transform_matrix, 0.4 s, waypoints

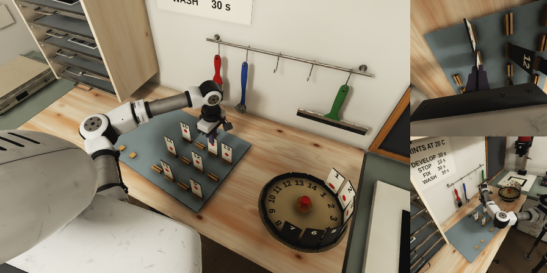R 738 -45 108, 0 0 -100, -95 32 0, 2. Base. Camera 119 -261 844, 63 25 -74, 31 -95 -5
matrix: -0.321 -0.947 -0.002 0.738 -0.947 0.321 0.002 -0.045 -0.001 0.002 -1.000 0.108; gripper: 0.002
base: 0.000 0.000 0.000

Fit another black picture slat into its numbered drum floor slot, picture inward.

matrix: -0.317 -0.948 -0.002 0.737 -0.948 0.317 0.002 -0.045 -0.001 0.002 -1.000 0.120; gripper: 0.000
